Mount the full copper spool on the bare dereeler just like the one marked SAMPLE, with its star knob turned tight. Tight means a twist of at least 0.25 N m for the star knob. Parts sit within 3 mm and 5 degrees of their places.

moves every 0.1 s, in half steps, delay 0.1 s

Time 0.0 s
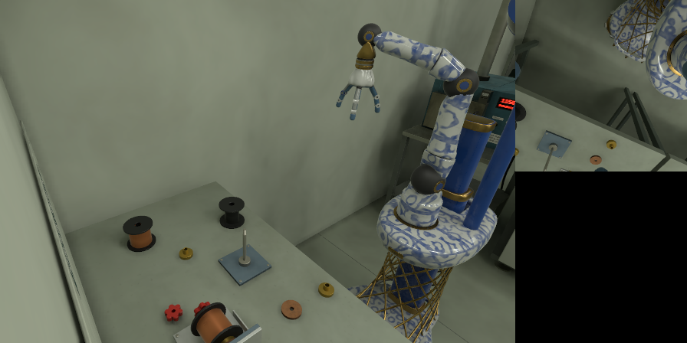C530 R597593525500600500558500419142t500418647i571541647m429541647e665561496

hold
B502498500
B506493500
B511485500
B516477501
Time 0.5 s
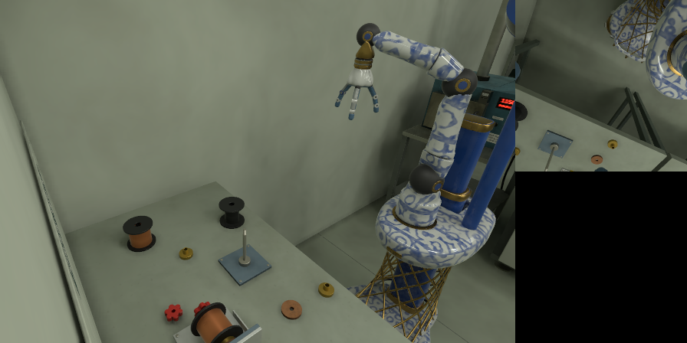C530 R595593525499600500558500419142t500418647i571541647m429541647e664561496

B522470501
B527464501
B531458500
B535453501
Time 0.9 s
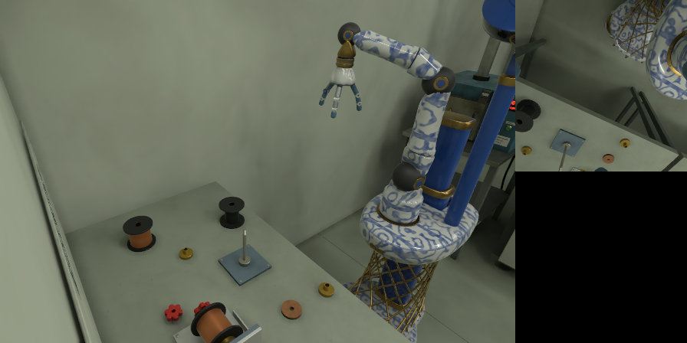C530 R578593531499600500558500419142t500418647i571541647m429541647e649561501

B538449501
B541446501
B542444501
B543443501
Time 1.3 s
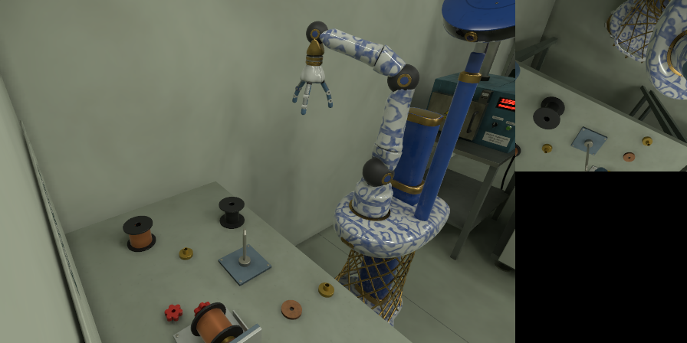C530 R552593539499600500558500419142t500418647i571541647m429541647e624561509

B542443501
B541444501
B540447501
B538450501
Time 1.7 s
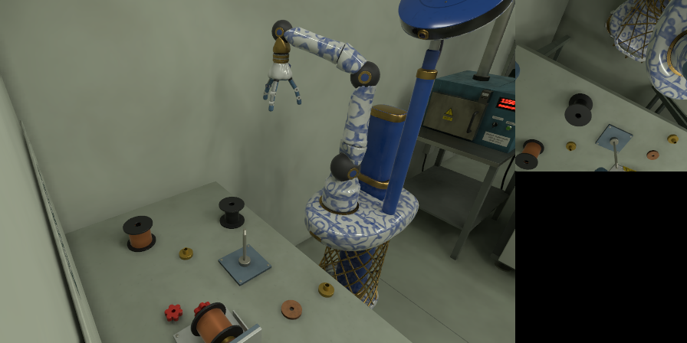C530 R523593548500600500559500419142t500418647i571541647m429541647e596561518

B534454501
B530460501
B525466500
B520473500
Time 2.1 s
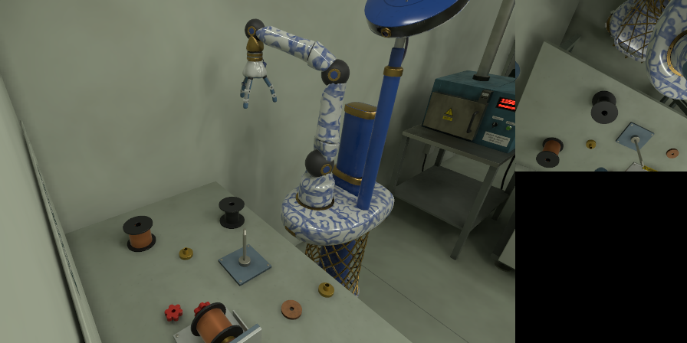C530 R503593554500600500559500419142t500418647i571541647m429541647e572561525

B515480501
B509488501
hold
hold
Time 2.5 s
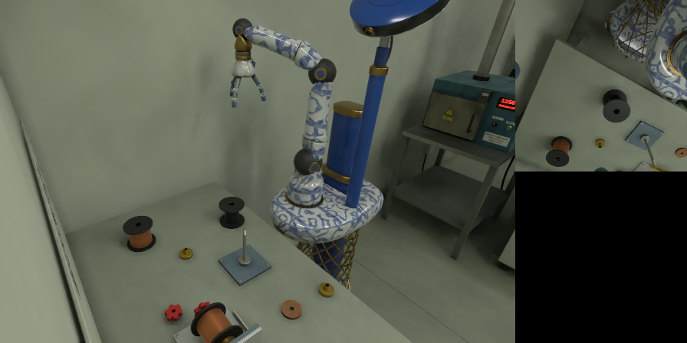C530 R492593557500600500559500419142t500418647i571541647m429541647e562561528

hold
hold
hold
hold
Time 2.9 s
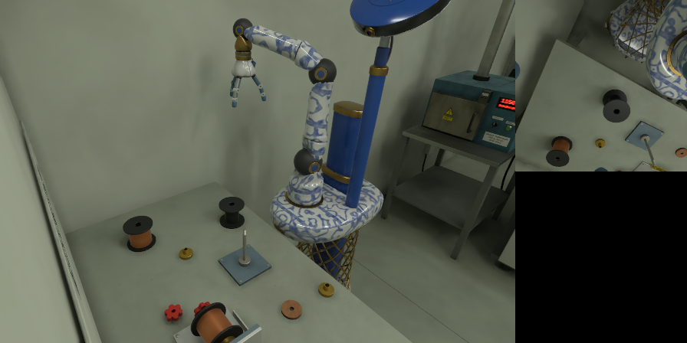C530 R492593557500600500559500419142t500418647i571541647m429541647e561561528

Rt500497499i499500499m501500499
Ri489494503m503498500
Rt500498499i484491505m504498500
Ri484490504m506497501
Ri484490503m506496501
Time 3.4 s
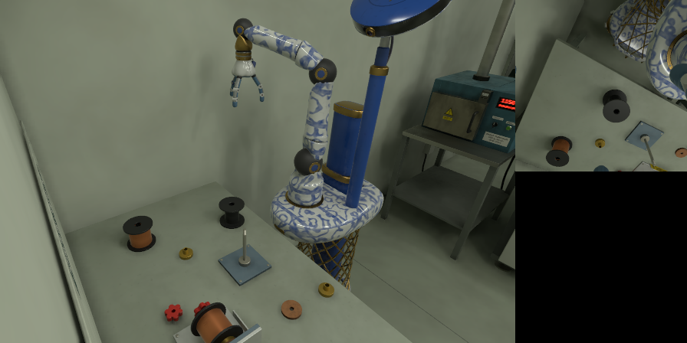C530 R493593557500600500559500419138t500416646i560535650m433539647e561561528

Ri485491502m506496501
Ri487492500m506496500
Ri490494499m505497500
Ri493496499m505497500
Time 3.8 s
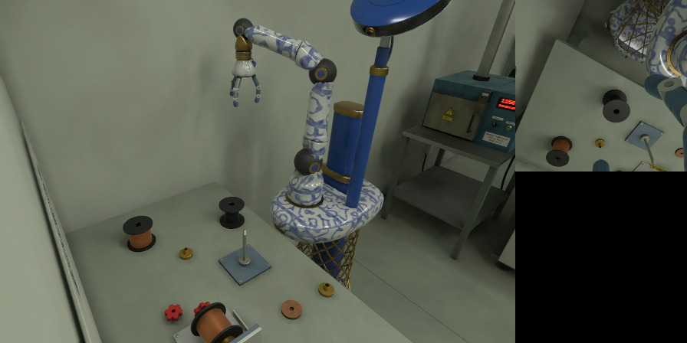C530 R493593557500600500559500419121t500416646i544525652m439535648e562561528

Ri493497498m505497499
Ri494497498m505497499
Rt500499500i495497498m504498499
Ri495497498
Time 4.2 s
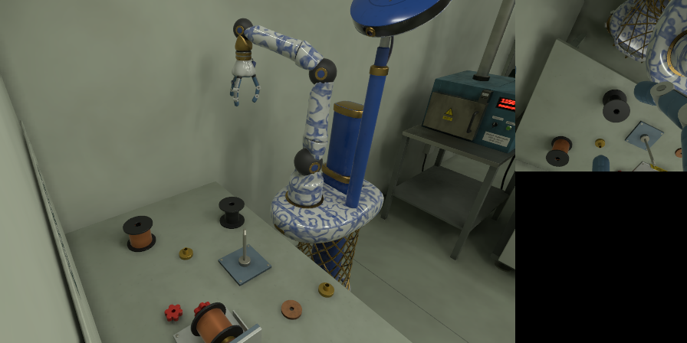C530 R493593556500600500559500419108t500416646i535520649m447531647e562561528

R494502494501500498500t500498500i495497498
R480508479505500496500
R461514455511500493500
R444524429519502490500t500499499i499500499
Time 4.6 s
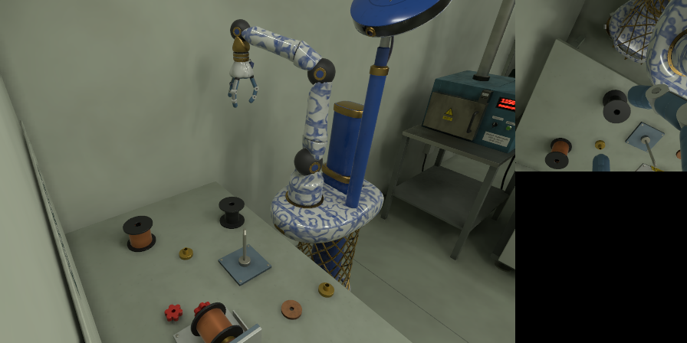C530 R490594554502600502559501419104t500413645i530517647m448530646e560560528

R432532401527502490500
R426542372532500493500
R431550343538498499500
R443560313541494505500
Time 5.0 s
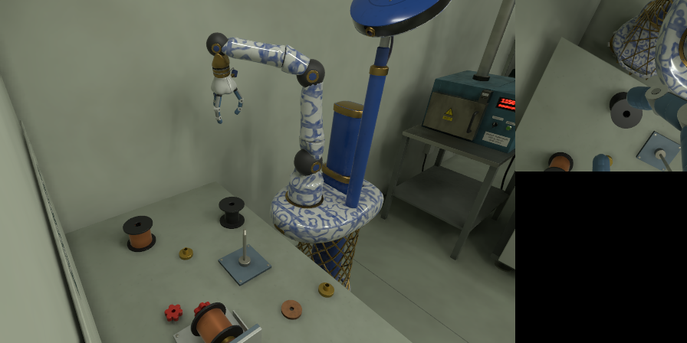C530 R476601532508597523559514420104t500413645i529517647m448530646e550560522

R464568288542490515500e454514416
R493576270541486526500e471518398
R527582260536480537500e491524391
R562588263528476544500e509530392
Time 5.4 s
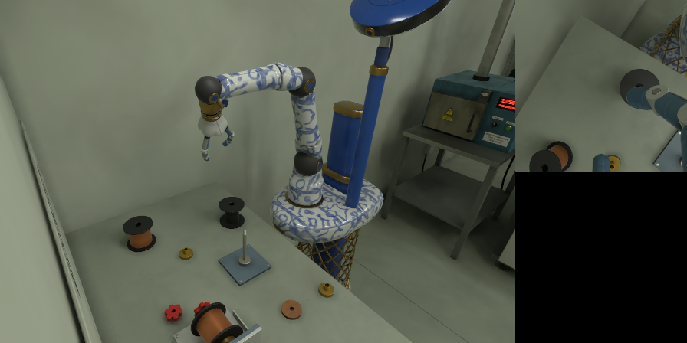C530 R469613494497587550561541432105t500413644i529517647m448530646e539563504

R594592275517470547500
R622592295507468548500
R641590323497466545500
R648586354493466537500
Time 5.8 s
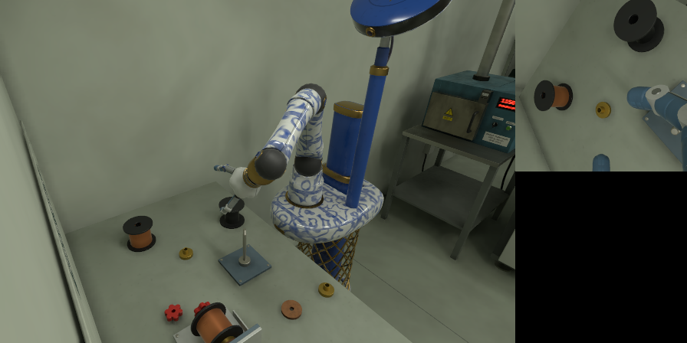C530 R489634442455569557551572454105t500413644i529517647m448530646e544571481

R643578386488468530500
R628566417486472524500
R606552443488478516500
R575536465491484508500
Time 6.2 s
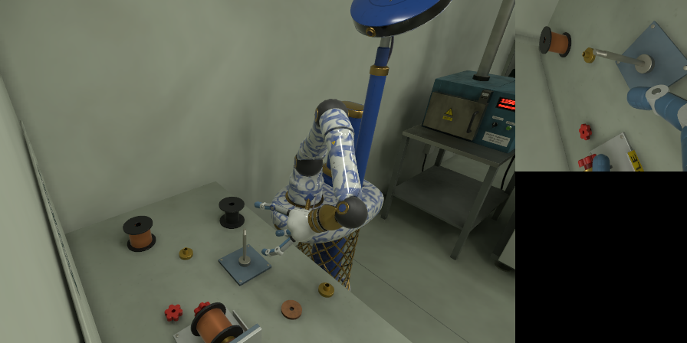C530 R517649419430559539544580459105t500413644i529517647m448530646e558578468

R539518483494490503500e513506494
R512506495
hold
hold
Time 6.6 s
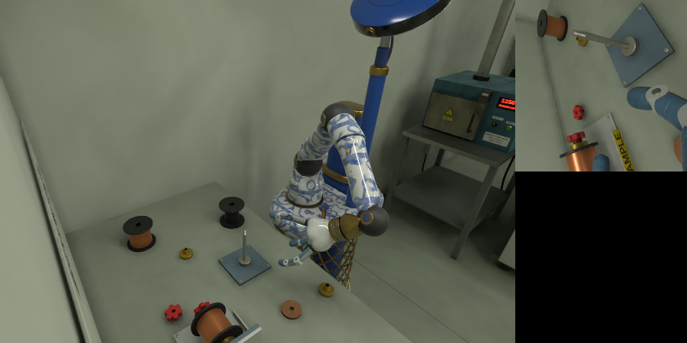C530 R524653415426559533544579458105t500413644i529517647m448530646e562580466

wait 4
R499498502
hold
hold
hold
R501524489501500503500t500499500
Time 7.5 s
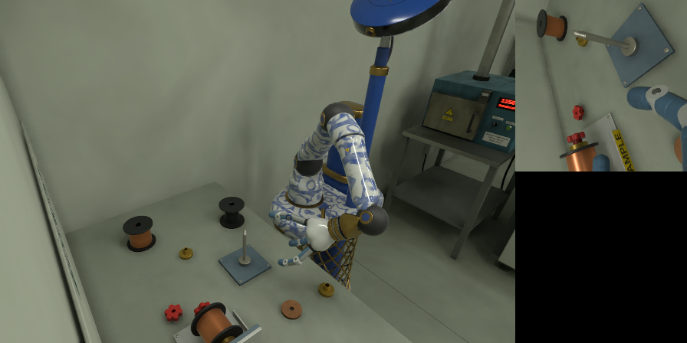C530 R524652415426559533545579458105t500413644i529517647m448530646e562580466

R506550478502500504500
R510582462506498506500
R511604453505498507500
R513614450505498507500
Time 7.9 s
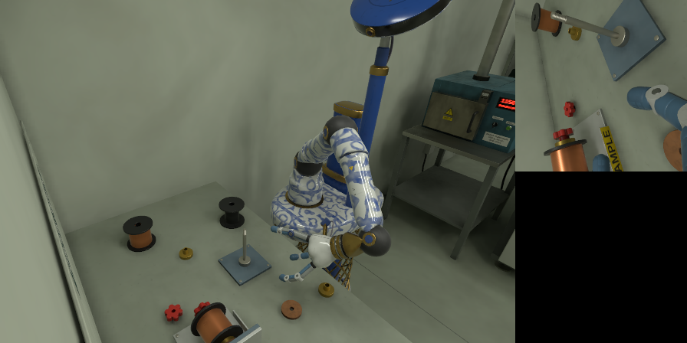C530 R526665409424555534542582461105t500412644i529517647m448530646e564587458

R512608454505496507500
R508584466504496505500
R505558475502498504500
R502530488
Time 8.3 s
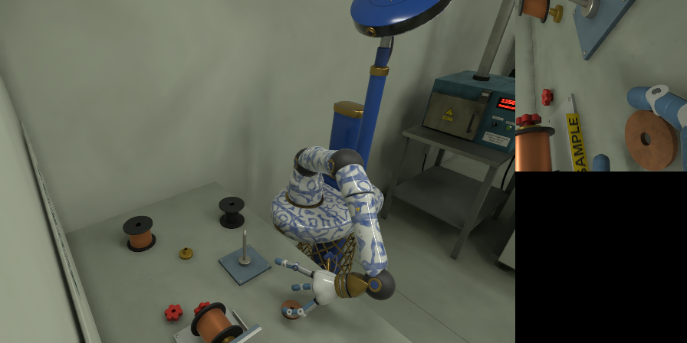C530 R528685400421550536539585465105t500412644i529517647m448530646e567607445

hold
hold
hold
hold
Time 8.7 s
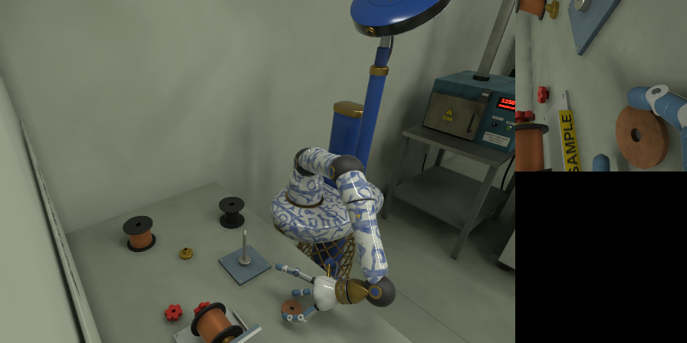C530 R528687399421550535538586465105t500412644i529517647m448530646e568612443

hold
R505512496
R508524493
R507526495
R504522500
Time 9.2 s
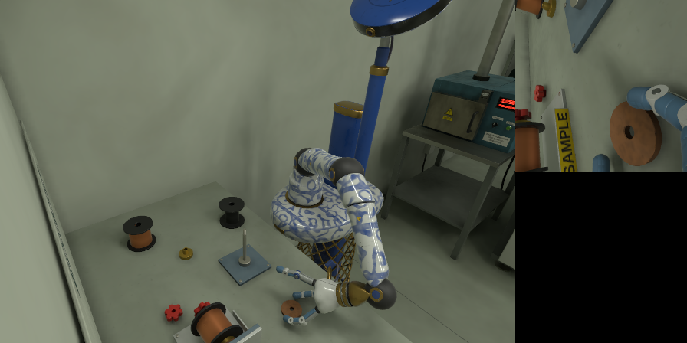C530 R529689399421550535538585465105t500412644i529517647m448530646e569614442

R502514501
hold
Ri502503501
Ri503506501m502504501
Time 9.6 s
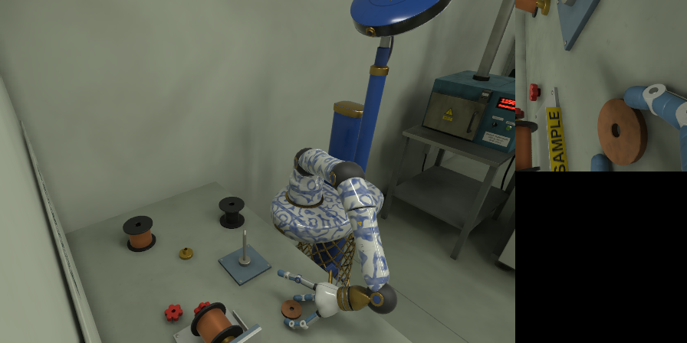C530 R530692398421550535538585465104t500412644i528515646m448528646e569616442

Ri494500501m511498500
Ri493500501m513496500
Rm511497500
Ri498503501m503501500
Ri497504501m504501500
Ri498504501m503501500
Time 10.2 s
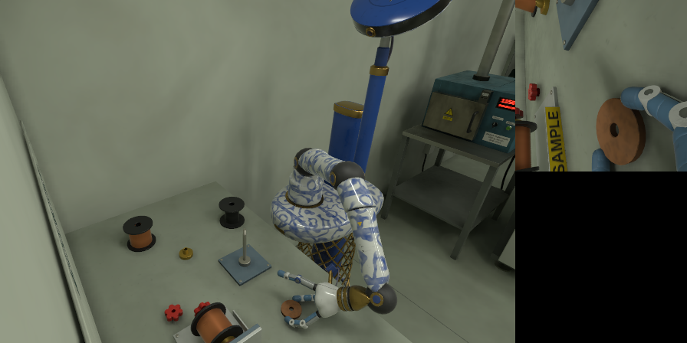C530 R530692398421550535538585465097t500411644i526513648m455526647e569616442

hold
Rt500499500
Ri499505500m502501500
hold
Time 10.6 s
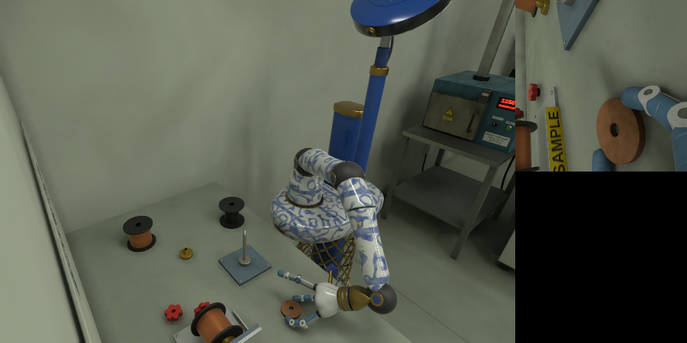C530 R530692398421550535538585465098t500411644i526514649m455526647e569616442

Rt500501500i500505500
hold
Ri501506501m501501501
Ri491498499m511495500
Rt500499500i493499500m512494499
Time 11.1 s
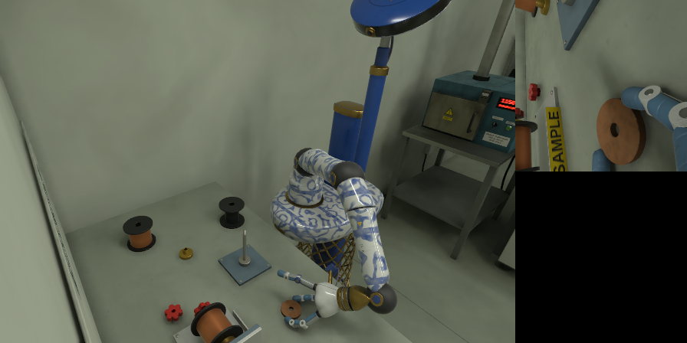C530 R530692398421550535538585465098t500412644i526514648m454526647e569616442

hold
Ri493501500m510497499
hold
Ri492502499
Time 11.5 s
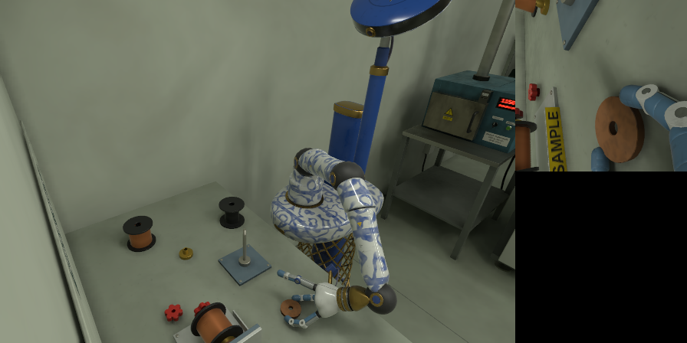C530 R529693398421550535538585465096t500410644i526512649m456524647e569616442

hold
hold
Rm509498499
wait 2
R500498500
R500496500
R500492500
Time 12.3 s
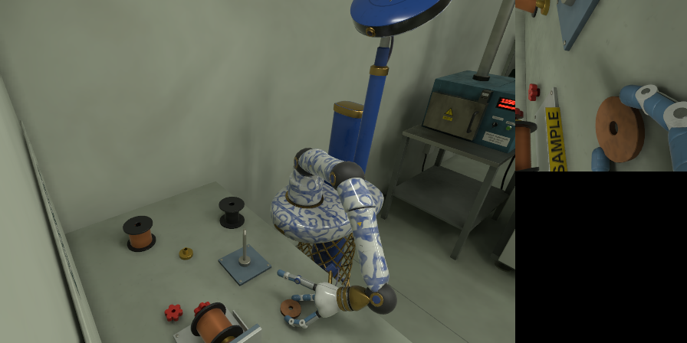C530 R530692398421550535538585465096t500410644i526512650m456525647e569616442

R500488500
R500480500
R500474500
R500470500
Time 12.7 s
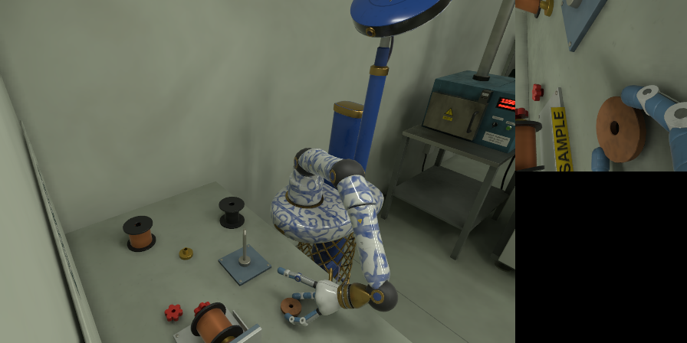C530 R530690398421550535538585465097t500410644i526514650m456525647e569614442

R500470500
R498480499
hold
hold
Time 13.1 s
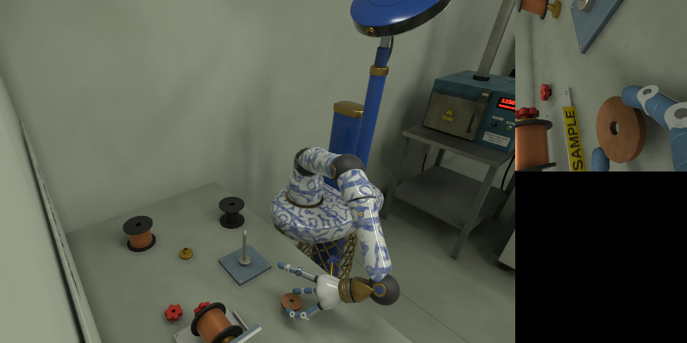C530 R529685398421550535538585465097t500410644i526514650m456524647e569611444

hold
R489484515
R476468530
R462450547
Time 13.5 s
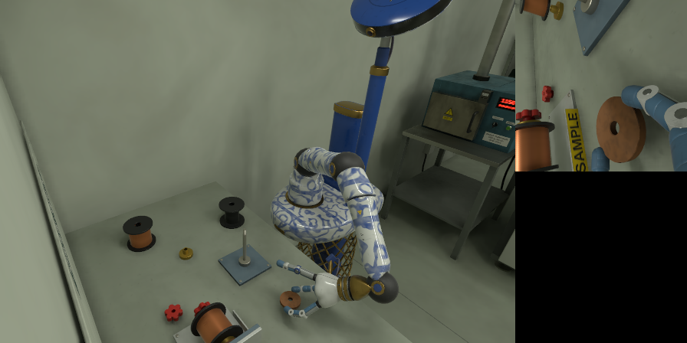C530 R528683400421550535538585465097t500410644i526514650m456524647e568609444

R453438554
R450432559
R448432562
R448432562
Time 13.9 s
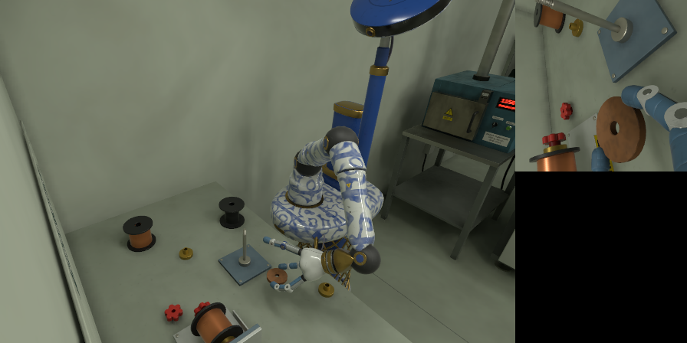C530 R518670412421550534539585465097t500410644i526514650m456524647e564594453

R446430561
R447432560
R451436557
R462448545
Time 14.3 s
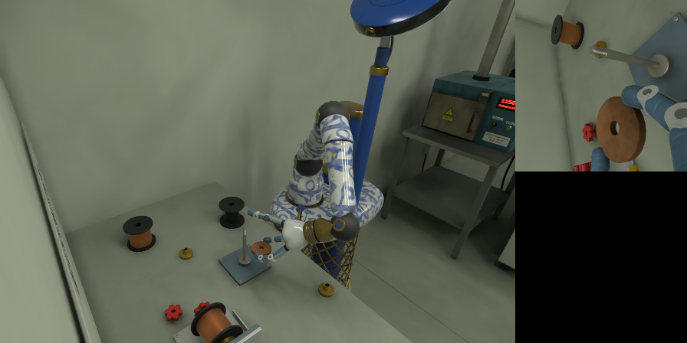C530 R508658423421550535539585465097t500410644i526514650m456524647e559579467

R472464532
R487482515
hold
R500498500
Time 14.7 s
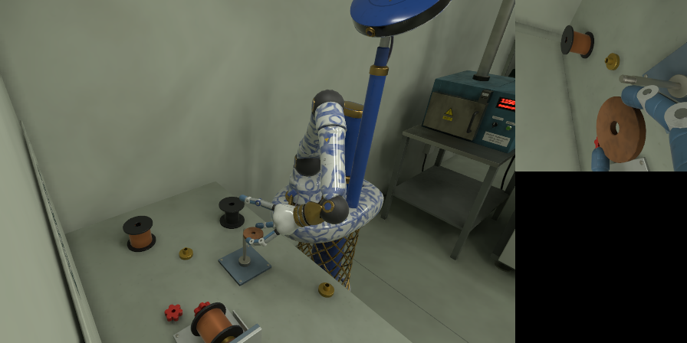C530 R502650431421550535539585465097t500410644i526514650m456524647e556573475

hold
R498500503
R492502514502500501500
R485504526506500501500
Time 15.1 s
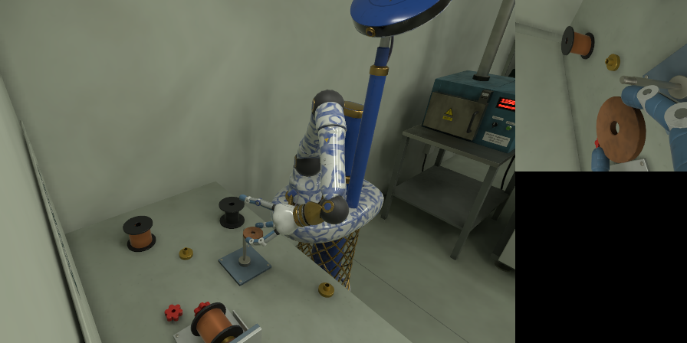C530 R502650431421550535538585465097t500410644i526514650m456524647e556573475

R480504535506500501500
R479504536506500501500
R479504536506500501500
R483506534506500501500
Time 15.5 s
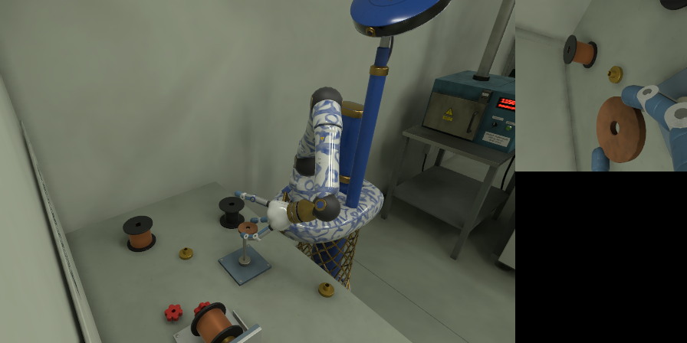C530 R498651438420548537538587469097t500410644i526514650m456524647e555572477

R488510521504500500500
R496512507
R500514500
R500518500
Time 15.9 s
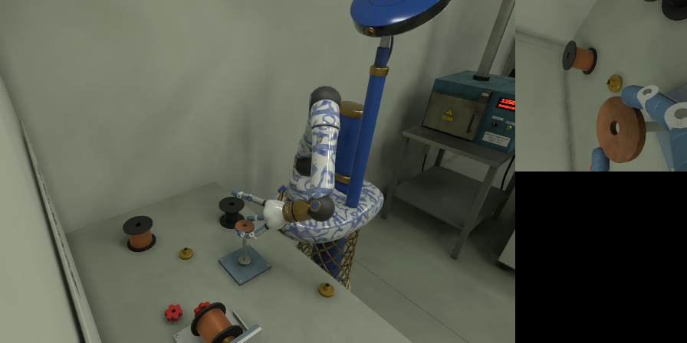C530 R496653442420546538537588471097t500410644i526514650m456524647e555571478

R499532502
R500548500
R500562500
R500568500
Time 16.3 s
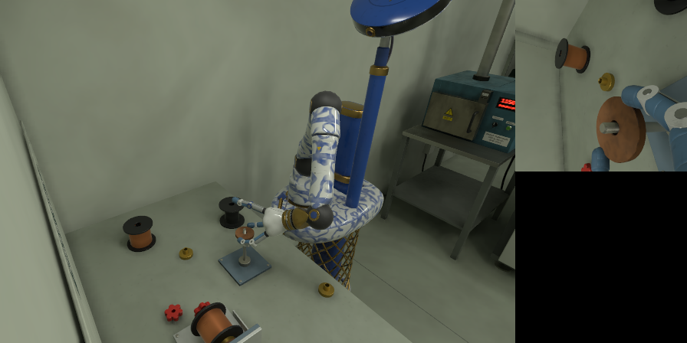C530 R496660442420546539537588471097t500410644i526514650m456524647e554574474

R500572500
R500570500
R500568500
R500564500
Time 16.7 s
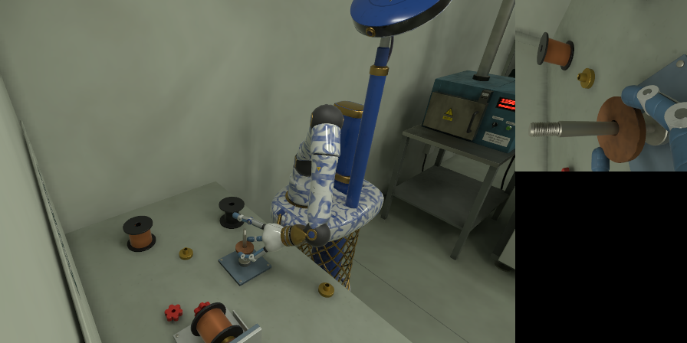C530 R496675442420546539537588471097t500410644i526514650m456524647e554581464

R502548501
R501530503
R501514503
R500504500
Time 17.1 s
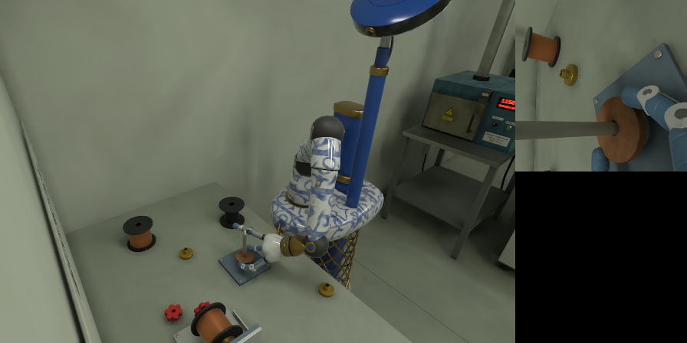C530 R496686442420546539537588471097t500410644i526514650m456524647e554587458

R500500500
hold
Ri508505500m491505500
Rm488507499
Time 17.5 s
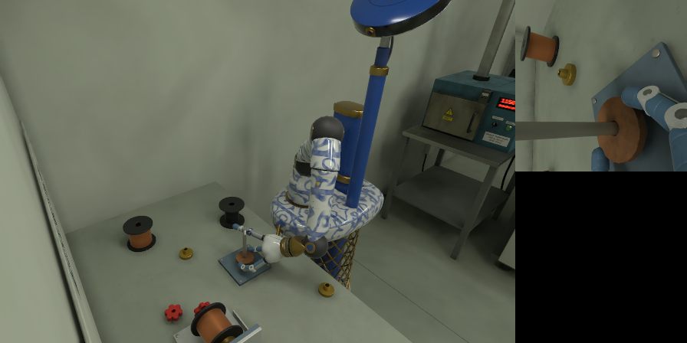C530 R496686442420547539538588471097t500410644i526514650m456524647e554588458

Ri509505500
Ri507503499m489506499
Rt500501500i505503498m494504500
Ri504503498
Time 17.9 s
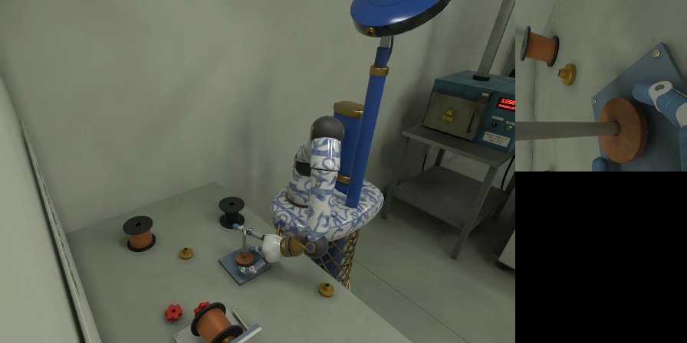C530 R496686442420547539538588471114t500411644i536520650m443532646e554588458

Ri503503498m498502501
Rt500501500i502502498
hold
Rm501500500
Rt500501501
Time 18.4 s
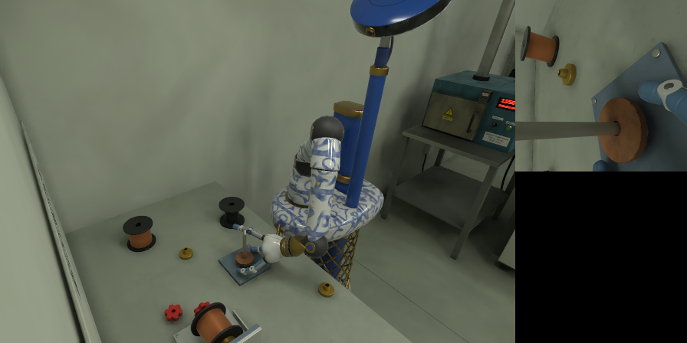C530 R496686442420547539538588471119t500412645i539522647m439535647e554588458

hold
Rt500501500
R503496499t500508502i497499500m502499500
R509480496t500513501i493496500m507496500
R520462489t500516501i490494500m510494500
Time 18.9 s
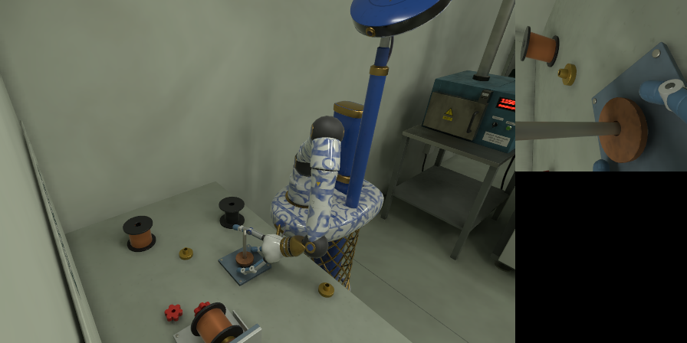C530 R496686442420547539538588471116t500415646i539523647m441534647e554587458

R541446477t500516500i490494500m510494500
R549442463498500496500t500515500i490494500m510494500
R506456446490502485500t500514500i495497500m510494500
R447476435483504474500t500513500i496498500m510494500
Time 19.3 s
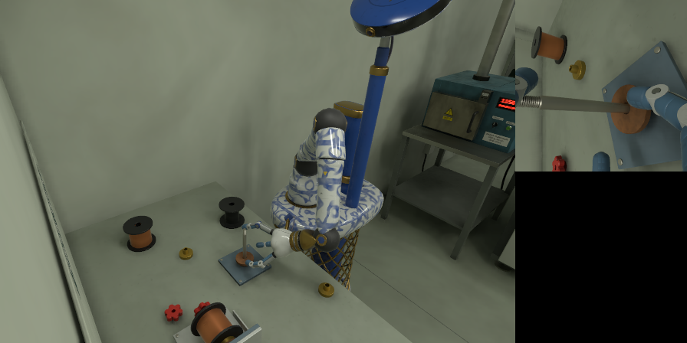C530 R503676437421548538539587470085t500436647i528516647m452528647e557583463

R398488432478502466500t500502500m510494500
R492508493502500497500t500507500i509505500m501500500
Rt500509501i517509500m498501500
Rt500512500
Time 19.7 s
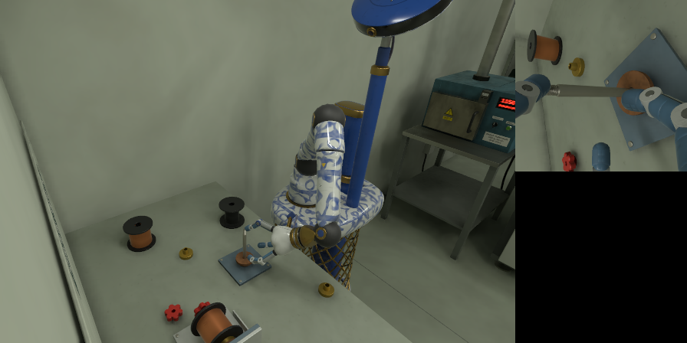C530 R504673434425554539539583460070t500444646i526515647m462522647e555581464

Rt500511500
R491506492t500511500
Rt500512500
R494506494t500513500
